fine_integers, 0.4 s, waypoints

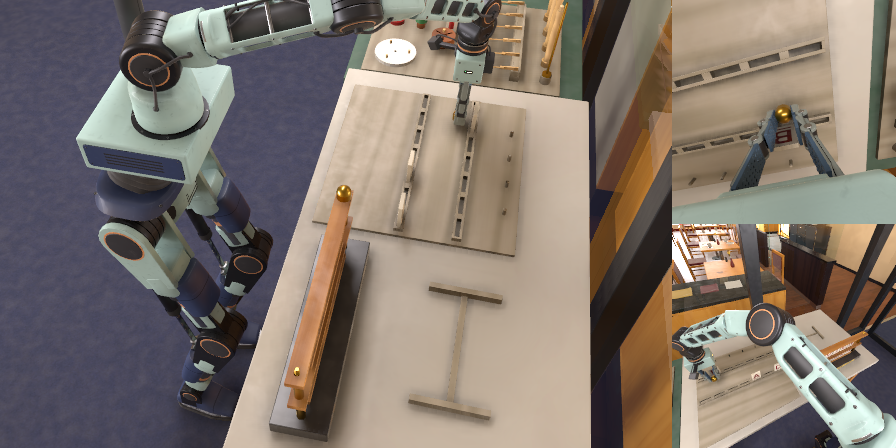R 580 328 48, 1 0 -100, -3 100 0, 26. Base. Camera 565 -934 1145, -14 62 -77, 98 22 0
58003,32757,4786,-431,31348,68,2576,0,0,0

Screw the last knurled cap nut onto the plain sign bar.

55110,16972,9205,-5661,30908,76,38,-4,-4,-1
